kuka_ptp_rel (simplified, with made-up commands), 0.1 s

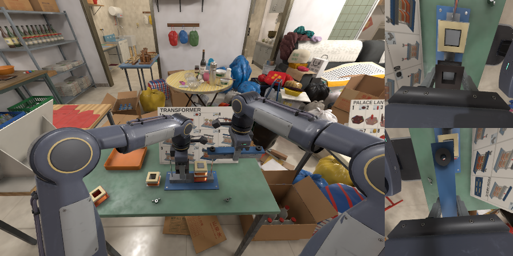R joints -3 22 19 83 -26 85 -65, 471 -172 192, 0 0 -100, 100 1 0, 32. L joints -19 37 13 84 -27 72 -48, 479 38 107, 0 0 -100, -100 -1 0, 57. Torso joints 378. Base. Camera 62 -2 627, 80 -1 -60, -1 -100 0

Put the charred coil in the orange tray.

R: GRIP(19.5)
L: PTP_REL {A1 -0.54, A2 -0.78, A3 0.34, A4 -2.44, A5 0.47, A6 3.19, A7 -0.59}
L: GRIP(44.9)
